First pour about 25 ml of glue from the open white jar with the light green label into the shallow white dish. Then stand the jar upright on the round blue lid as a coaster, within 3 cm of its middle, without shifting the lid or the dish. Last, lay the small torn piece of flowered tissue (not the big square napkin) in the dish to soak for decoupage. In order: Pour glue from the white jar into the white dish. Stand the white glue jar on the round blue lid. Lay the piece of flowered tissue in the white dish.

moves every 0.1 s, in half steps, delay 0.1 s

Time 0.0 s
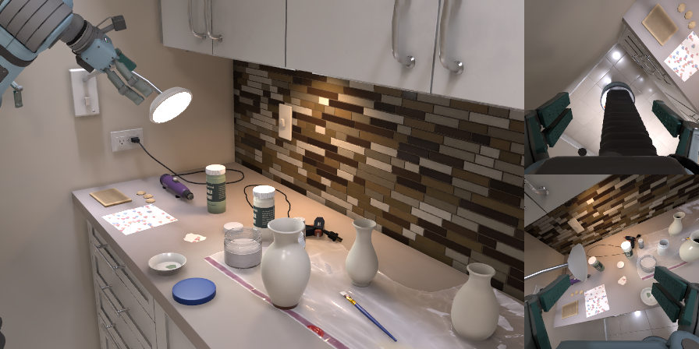C518 R434541546556565551536537414120e418503458 L317568619500600500598500480120e292530568

hold
R511512500496502498500
R530530502488506497494
R548550506485508495500
R560566508480510495495
R566572506480512495500
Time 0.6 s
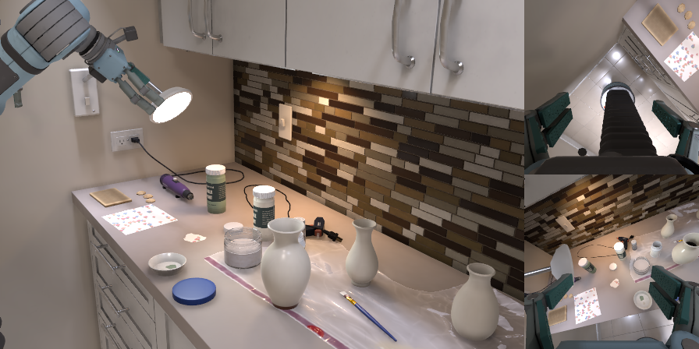C518 R441549547560567543533528410112e423507463 L317568619500600500598500479120e292529568

R567576502481512494496
R564574498485512493500
R563574496487512494496
R562574493489510495500
R564576489491510496497
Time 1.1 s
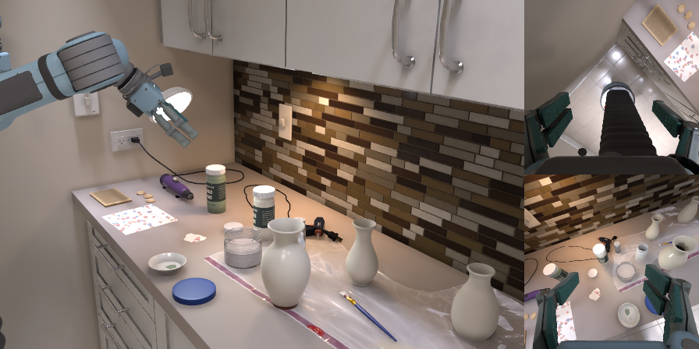C518 R460570548566570526525513404101e432522473 L317568619500600500598500479120e292529568

R563578487494510495500
R564576485494508495496
R564576481495508496500
R561574477496506494496
R562570475497504492500
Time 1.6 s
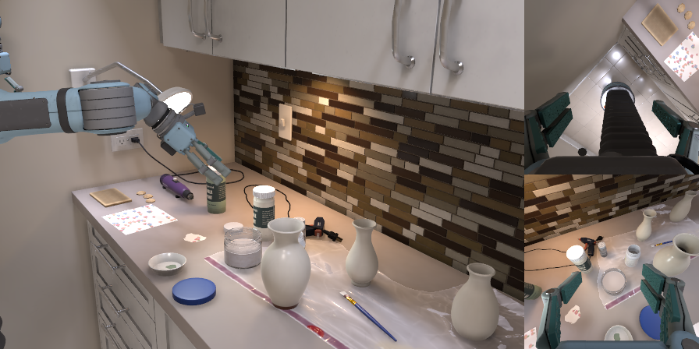C518 R478591544570570517518506402091e437541474 L317568619500600500598500479120e292529568

R561570473497504492497
R561570468498502490500e497536492
R559568467498498490497e496538489
R552560468497496492500e493550486
R544554470499496493500
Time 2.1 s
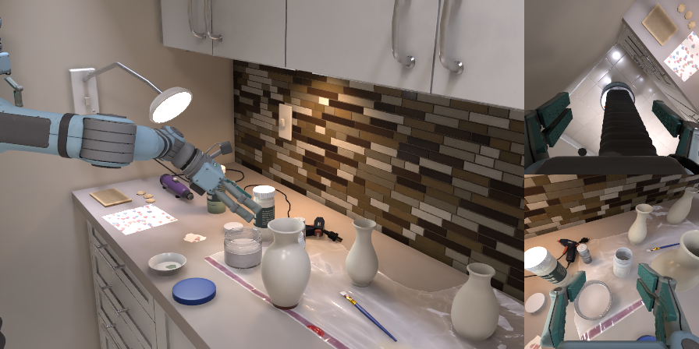C518 R495610536574565515518502402082e437555472 L317568619500600500598500479120e292529568

R537546473499496493500
R529536476499496493500
R516520485
R504508495499498497500
hold
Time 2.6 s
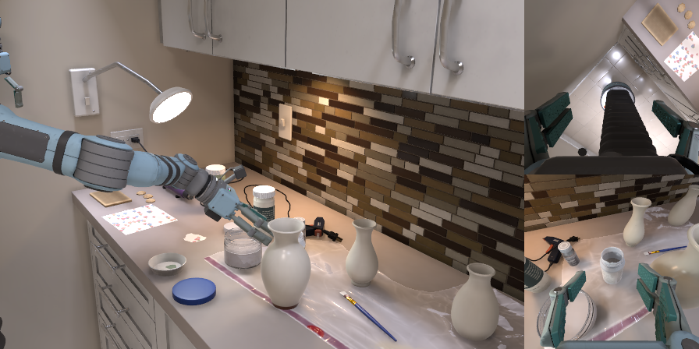C518 R503620530577562517521500402082e435564469 L317568619500600500598500479120e292529568

hold
hold
R503502499
R517516501
R532534506500502500500
R544546509
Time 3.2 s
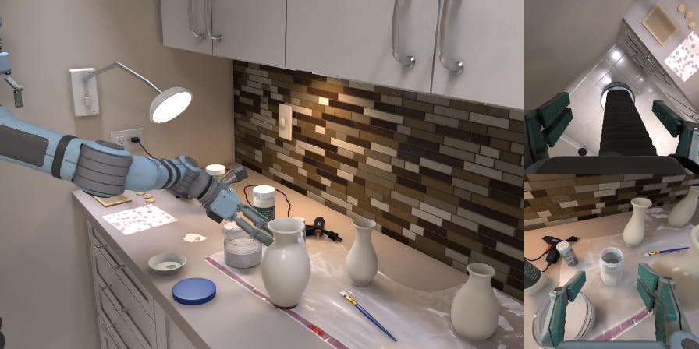C518 R505621530577562517521500402082e433569470 L317568619500600500598500479120e292529568

R547550513
R543546513
R535538509501500498500
R527530508
R520520505
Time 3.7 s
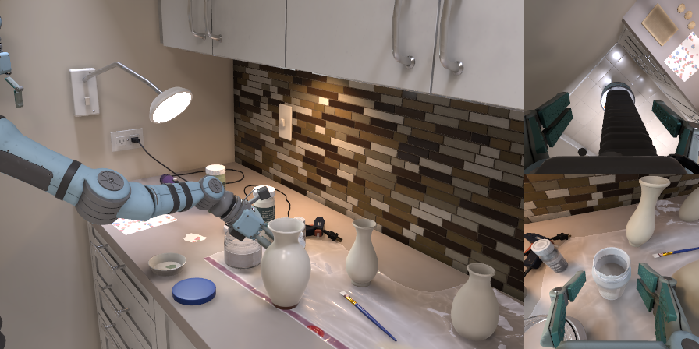C518 R517634533577562516521500402082e427585486 L317568619500600500598500480120e292529568

R510510502
hold
hold
R498500499500500500472
hold
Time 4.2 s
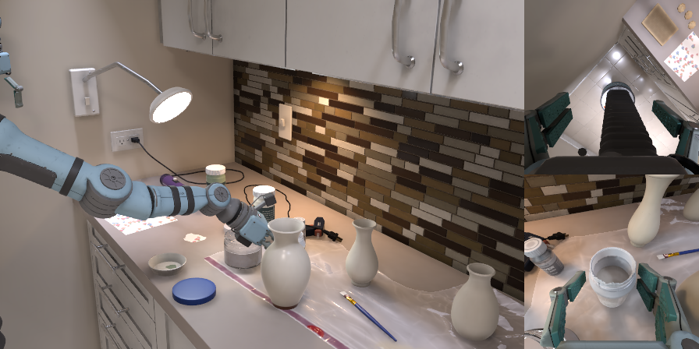C518 R519637533577562516521500402082e426585493 L317568619500600500598500479120e292529568

R500498500
hold
hold
hold
R500498500500500500495
hold
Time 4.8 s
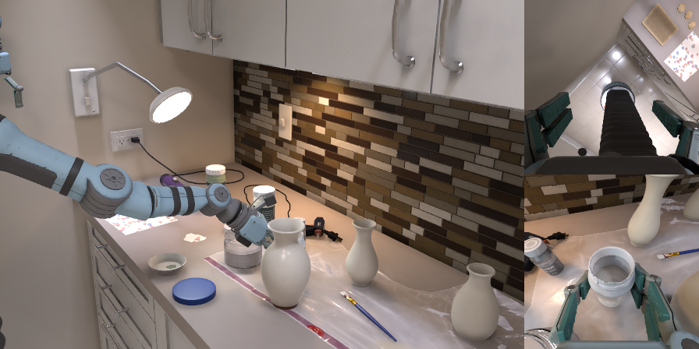C518 R519637533577562516521500402058e426585493 L317568619500600500598500479120e292529568

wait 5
R498498499
hold
R498496499
hold
hold
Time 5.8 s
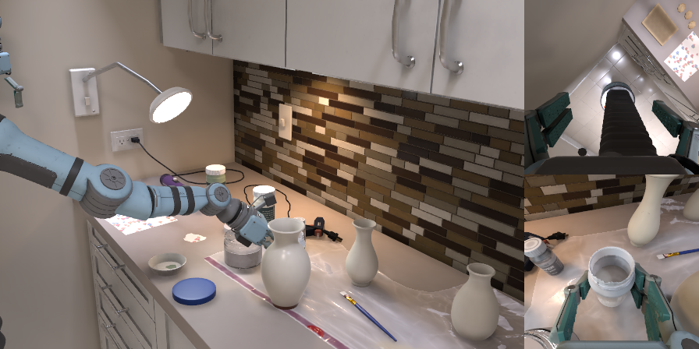C518 R519637533577562516521500402058e426585492 L317568619500600500598500479120e292529568

hold
R498494499 L498494499e501502503
R498480499e499482497 L498482499e501490503
R498464499e501468498 L498468499e500468500
R498458499e501460498 L498460499e500458500
R496464498e499462502 L498464499e500464500
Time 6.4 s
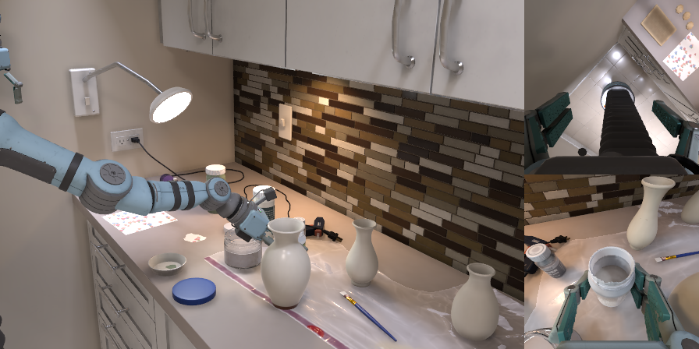C518 R519632534577562516521500402058e427581492 L317564619500600500598500479120e292526568

R498478499e498476504 L498478499e501480503
Re498492504 L499496502
Le500502500
hold
hold
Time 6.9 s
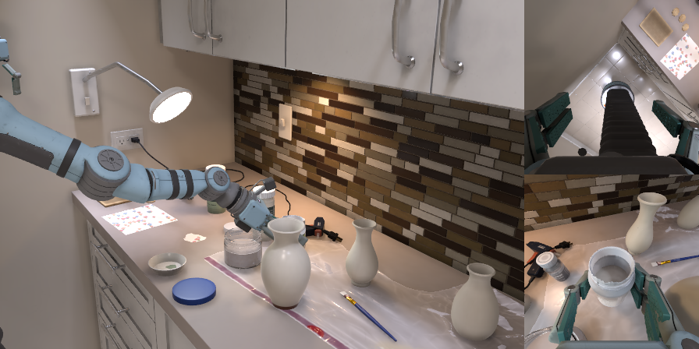C518 R519628533577562516521500402058e426576493 L317559619500600500598500479120e292520568

hold
R487468499501500498500
R471440500
R450430504504500500500
R431430506508502501500
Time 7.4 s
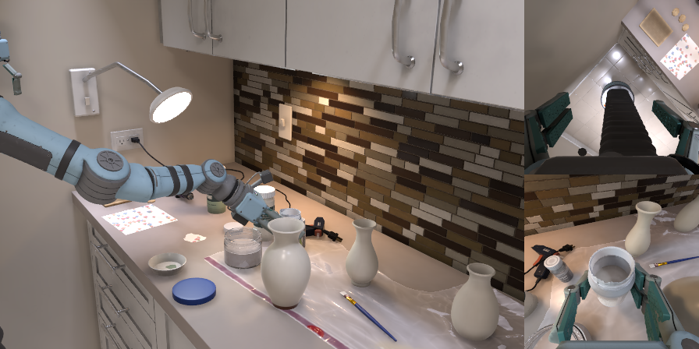C518 R517622534578561516520500402058e428575485 L317560619500600499598500479120e292521568

R414450510512504503500
R402472513516506503500
R395492514520510505500
R390504514522512505500
R392512515524514506500
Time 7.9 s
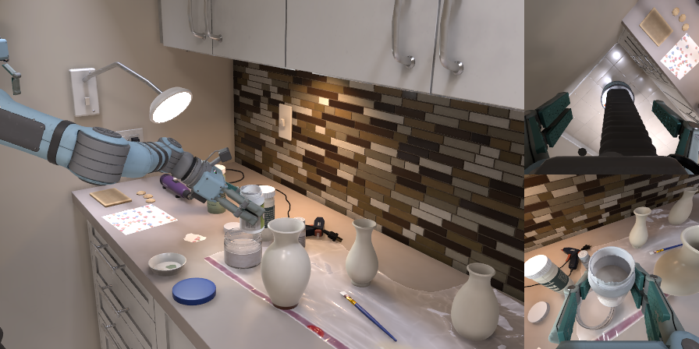C518 R492610536578559520515514402058e433560469 L317559619500600500598500480120e292521568

R396516517528516506500
R404520518531518505500
R410524519532518506500
R423528520532518508500
R434530519532520508500
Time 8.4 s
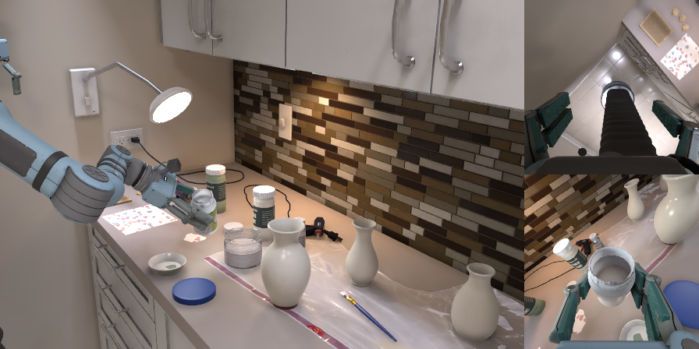C518 R465615541579557523499539408058e423580467 L317559619500600500598500479120e292521568

R443530518532520508500
R451530517530518507500
R458526516525514507500
R464524512522512505500
R472518509517512506500
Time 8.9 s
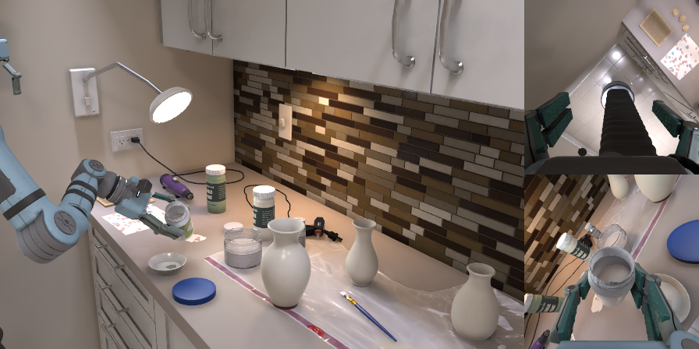C518 R450623546579556525480562424058e404599472 L317559619500600500598500479120e292521568

R477512507515508505500
R487506505
hold
hold
hold
